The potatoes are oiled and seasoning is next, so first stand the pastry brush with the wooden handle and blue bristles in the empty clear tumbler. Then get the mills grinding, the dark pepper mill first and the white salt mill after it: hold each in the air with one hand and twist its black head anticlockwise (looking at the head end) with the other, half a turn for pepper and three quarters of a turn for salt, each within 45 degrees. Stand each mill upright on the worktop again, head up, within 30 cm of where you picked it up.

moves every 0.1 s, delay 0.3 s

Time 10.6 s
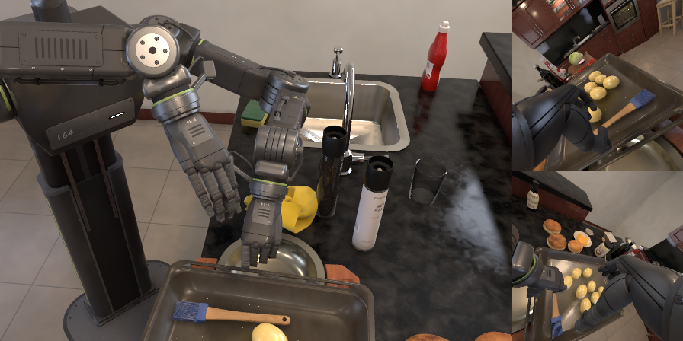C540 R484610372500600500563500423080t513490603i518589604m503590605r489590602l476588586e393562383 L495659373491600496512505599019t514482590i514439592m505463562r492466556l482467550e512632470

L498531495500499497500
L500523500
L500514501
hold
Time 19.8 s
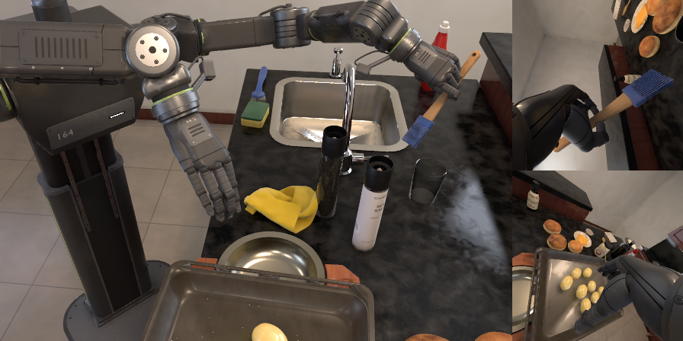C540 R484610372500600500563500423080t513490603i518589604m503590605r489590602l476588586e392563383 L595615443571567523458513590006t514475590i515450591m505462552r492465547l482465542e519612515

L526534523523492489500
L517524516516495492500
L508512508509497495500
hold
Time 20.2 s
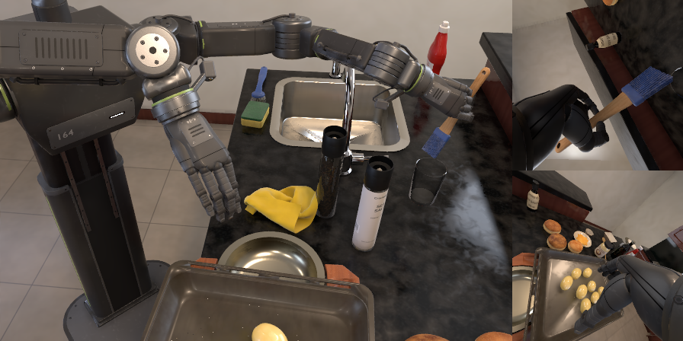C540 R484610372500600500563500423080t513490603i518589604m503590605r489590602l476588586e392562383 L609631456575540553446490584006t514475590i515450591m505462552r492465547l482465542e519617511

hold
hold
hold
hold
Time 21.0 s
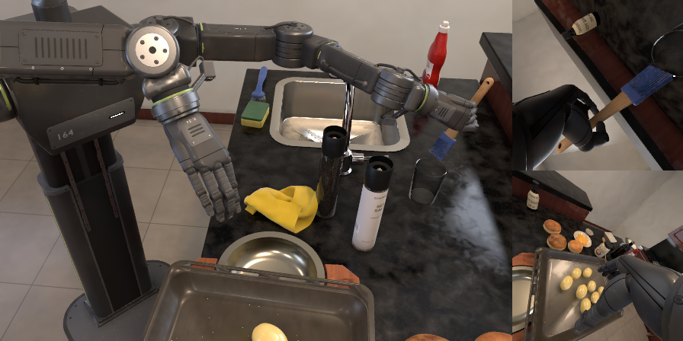C540 R484610372500600500563500423080t513490603i518589604m503590605r489590602l476588586e392562383 L613635459575529560442484580006t514475590i515450591m505462552r492465547l482465542e520618509

hold
hold
hold
L497503500499500500500
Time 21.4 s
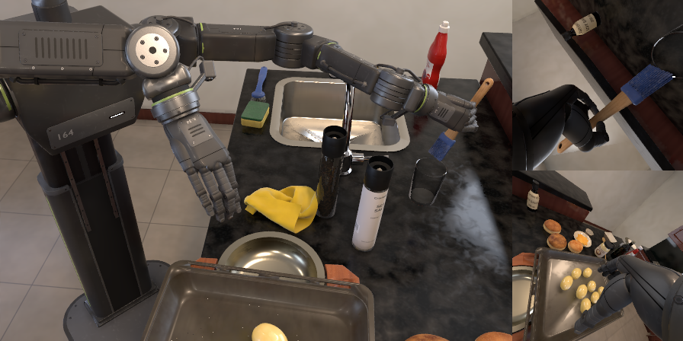C540 R484610372500600500563500423080t513490603i518589604m503590605r489590602l476588586e392562383 L613636459575529560442484580006t514475590i515450591m505462552r492465547l482465542e520619509

L496509500
L495520499
L494531499499499499500
L493540499
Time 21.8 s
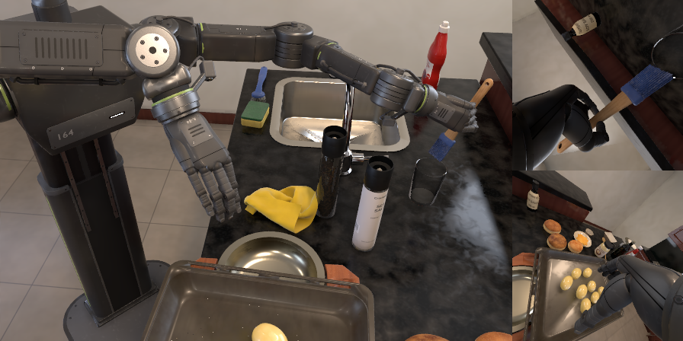C540 R484610372500600500563500423080t513490603i518589604m503590605r489590602l476588586e392562383 L613637459575530559442484580006t514475590i515450591m505462552r492465547l482465542e520619510

L493544500
L493543500e498513496
L494540501e499511494
L495532500
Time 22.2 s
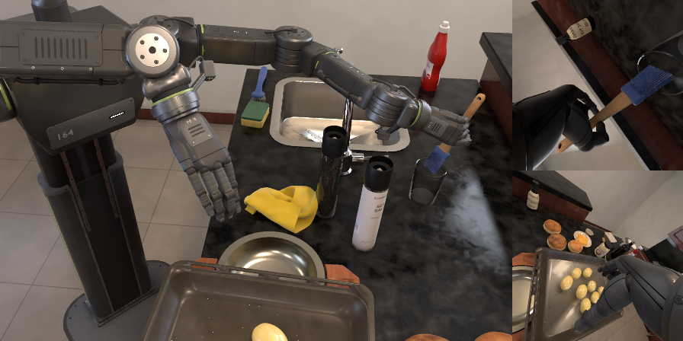C540 R484610372500600500563500423080t513490603i518589604m503590605r489590602l476588586e392563383 L611649458575530560442486580006t514475590i515450591m505462552r492465547l482465542e519624509

L496524500
L497515500
L498508501
hold
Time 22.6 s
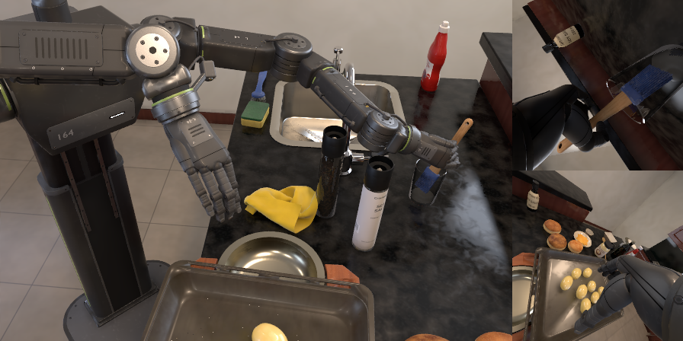C540 R484610372500600500563500423080t513490603i518589604m503590605r489590602l476588586e392563383 L610663458574530560442486580006t514475590i515450591m505462552r492465547l482465542e519628508

L498501500
hold
hold
L499499500
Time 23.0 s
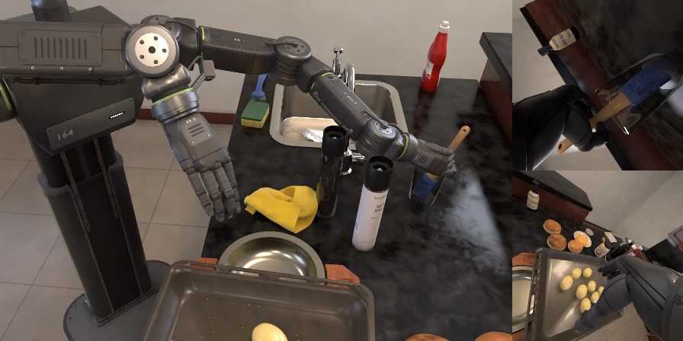C540 R484610372500600500563500423080t513490603i518589604m503590605r489590602l476588586e392563383 L609665459575530560442486580006t514475591i515450591m505462552r492465547l482465542e518628508

hold
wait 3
Le498511498
Le496517499
L498500500e494521499
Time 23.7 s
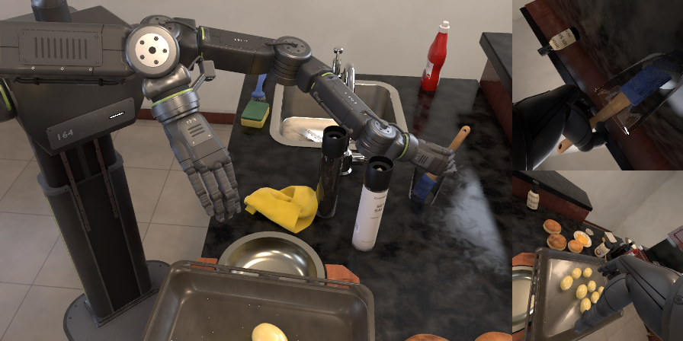C540 R484610372500600500563500423080t513490603i518589604m503590605r489590602l476588586e392563383 L610665459574530560442486580006t514475591i515450591m505462552r492465547l482465542e518628508

L498500500500501500500e495520498
Le493523497
Le492524496
Lt502495498r499499500e492525492
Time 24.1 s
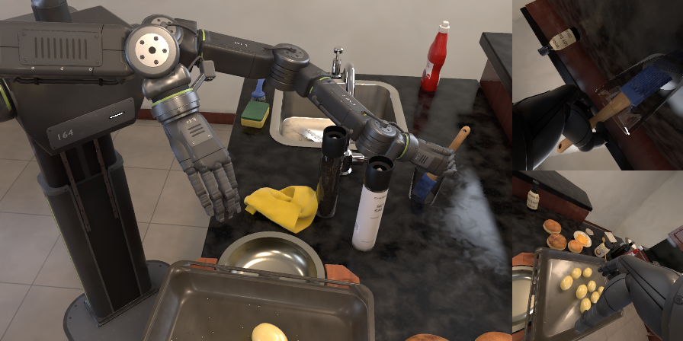C540 R484610372500600500563500423080t513490603i518589604m503590605r489590602l476588586e392563383 L610665458575530559442486580006t514475591i515450591m505462552r492465547l482465542e517634508

R500500503501502499500t500505501i500495501m500495500r500495500l500497502 Lt501498499i500502499r500499500
R502501507504505497500 L498501500t500501500i500500501r500501500e496512494
R506502516508510494500i500494501m500495500r500495500l500497502 Li500499500r500501500
R510504526513516491500t500504501i500498500m500499500r500497500l500497502 L498500500t500502500i500498500
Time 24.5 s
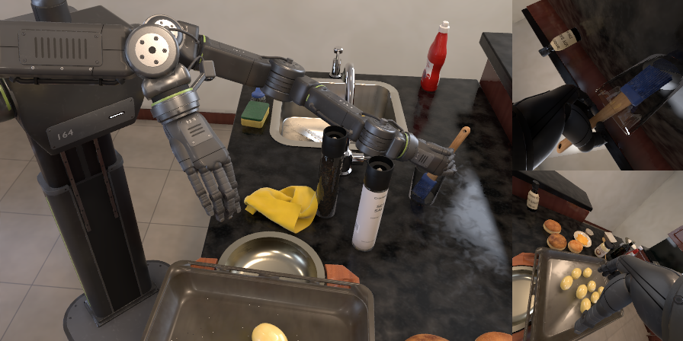C540 R484610372500600501563500422080t513491604i518588605m503589605r489589602l476587586e393562383 L610665458575530559442486581006t514475590i515450591m505462552r492464547l482465542e514642507

R514505534517522488500t500511502i500495501m500498500 Lt500502500i500498499
R516507540519525486500t500503501i500499500m500499500 Lt500504500i500497499
R516507541521527485500t500507501i500497501m500498500 L497495500t500508500i499491499m500501504r500501503l500501501
R515506541522527485500t500510500i500495500m500496500 L496490499t499511501i498486500m500502506l500502504
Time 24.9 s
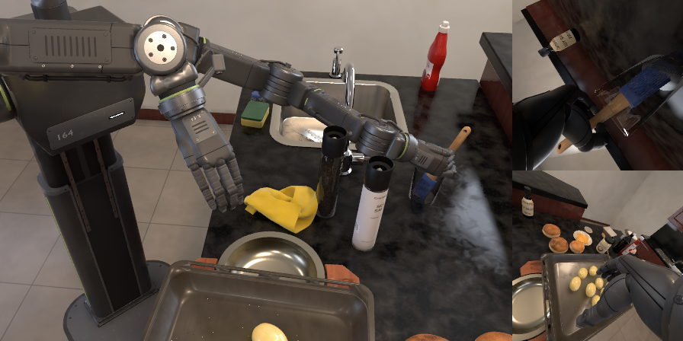C540 R488611380512598514548507413072t513498605i518582606m503584605r490583602l476583588e396563385 L610666458575530559442486580009t513477591i515447592m505462552r492465547l482465542e514643507

R513503537523527487500e513499511 L495480497t499509500m500502506r500501506l500501503
R511501532524527489500t500492498i500504499m500499500 L493470495m500500505l501501505
R508498527525527491500i500506499m500502500 L492461493m500499504
R507497523526527492500 L491457492m500499503r500500502l501501503
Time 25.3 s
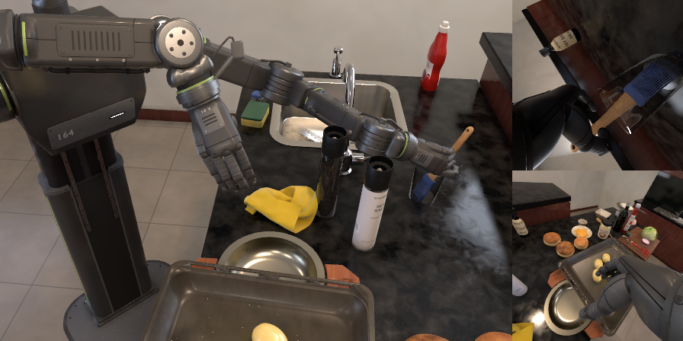C540 R496613396536588531520525405057t513509606i518576606m503580605r490583602l476583589e400562389 L609663458575530559442486580025t513487591i513435591m505464558r492466550l481467545e514643507

R506495521526527492500 L488456493498500502500t501500500
R505494521527526493500 L484457494493501504500r500500502l500500501
R504494521527526493500 L477461495486504509500
R504494521527526494500 L470466497478506513500
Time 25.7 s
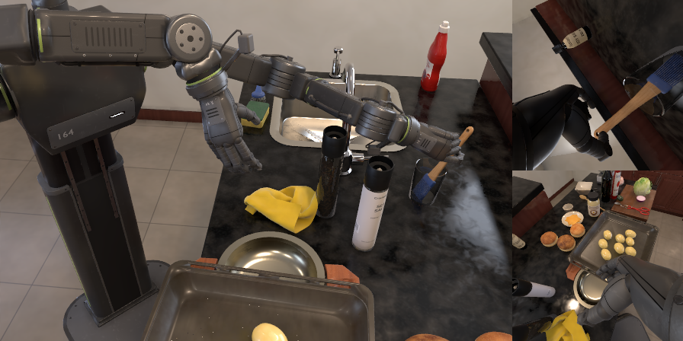C540 R500612405558571540492554416072t513497604i518582605m503582605r490583602l476583589e402562391 L606649455575531559443486581028t512489591i513433591m505464562r492467554l482467549e516638507

R503494519527525496500 L465470499472508517500
R502494516528524499500 L462472500468509520500
R500493513529524501500e502504498 L461474500466510522500
R499493511530523502500 L461475499465510522500
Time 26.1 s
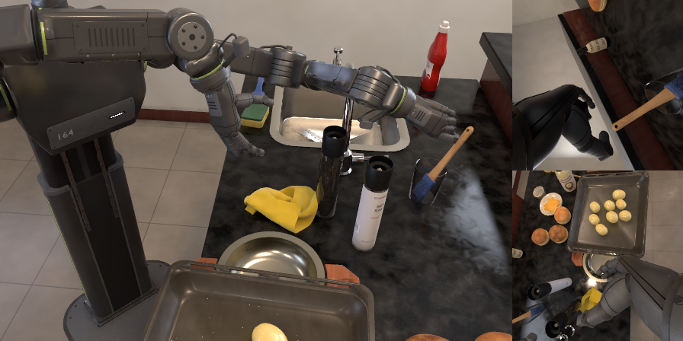C540 R503609413576552539474579445073t513497604i518582605m503582605r490583602l476583589e403563390 L597637453572554544449498586028t513489591i513433591m505463562r492467556l482467550e516634514

R498492510530523502500 L461475500465510522500
R498492509530522503500 L461476500465510522500
R498492509530522503500 L461476500465510523500
R499492510530522503500 L461477499465510523500
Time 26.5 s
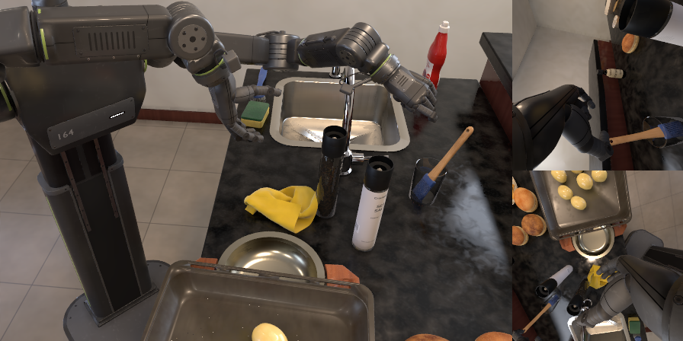C540 R504607417586540532462592488073t513497604i518582605m503582605r490583602l476583589e403564389 L583629452557582506458523588028t513489591i513433591m505464562r492467556l482467550e513630527

R498492510531521504500 L462484501466507522500
R498491508531520505500 L464495505466503522500
R497490506532518507500 L468510509467497523500
R496489506532516509500 L470524513468491525500
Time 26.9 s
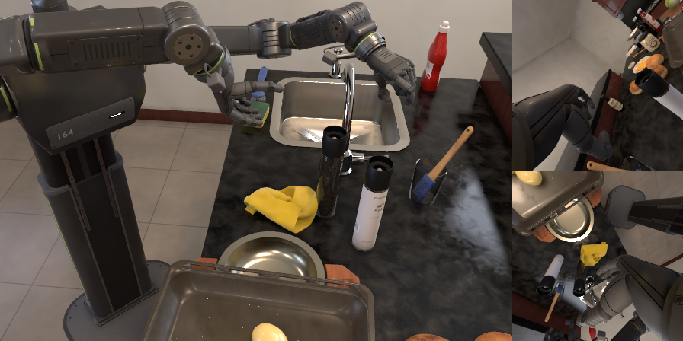C540 R504603420592534521461586534073t513497604i518582605m503582605r490583602l476583589e402566386 L568622450532587464458548578028t513489591i513433591m505464562r492467556l482467550e508631537

R495488505533514511500 L472535516469487526500
R495488505533512512500 L472540518470485526500
R494487504534512512500 L472542518470484526500
R495487504534512512500 L472543517471484526500
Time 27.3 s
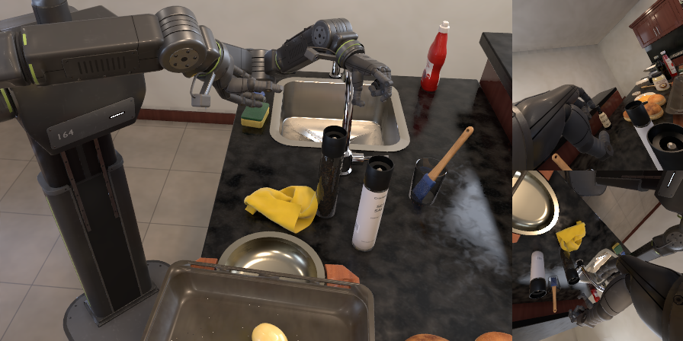C540 R503600422592537515464559572073t513497604i518582605m503582605r490583602l476583589e401570382 L557628453513572432437559551028t513489591i513433591m505463562r492467556l482467550e495656536

R495488503534512512500e497514488 L471543516471484526500
R495488503534511512500 L470544515471484526500
R495488503532511511500 L471543514471485526500e421529477
R495489503530511510500 L472541514472485525500e427515490
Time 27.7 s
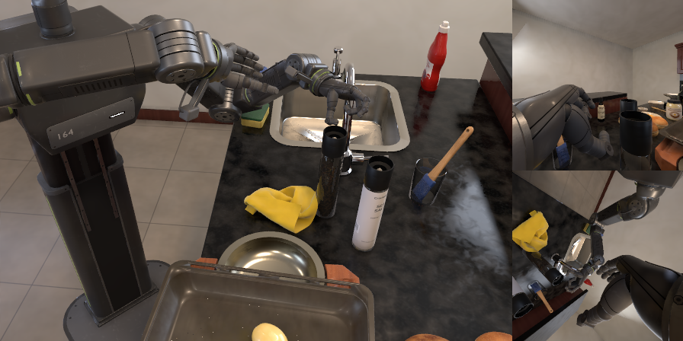C540 R502596424588545518471518594073t513497604i518582605m503582605r490583602l476583589e400575377 L547642458509546412413547516028t513489591i513433591m505463562r492467556l482467550e470678531

R495492503525509508500 L476534512477488520500e442504502
R496494503519506506500 L482525509483491515500e459498508
R497496502511503504500 L489515505489495509500e477497507
L495507503e490498504
